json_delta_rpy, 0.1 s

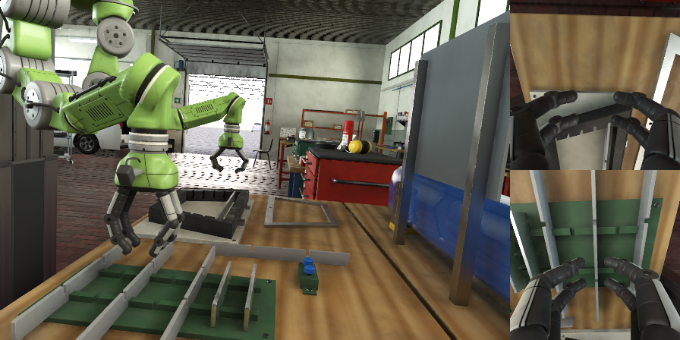R 429 -424 84, 0 1 -100, -100 0 0, 28, tips 18 -22 147, 18 22 147, -18 22 147, -18 -22 146. L 450 383 101, 0 1 -100, 100 0 0, 46, tips 18 31 131, 18 -31 131, -18 -31 131, -18 31 131. Base. Camera 633 -995 288, -6 99 -12, 99 7 8

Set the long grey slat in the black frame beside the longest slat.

{"right": {"position": {"x": -0.5, "y": -3.9, "z": -5.9}}}
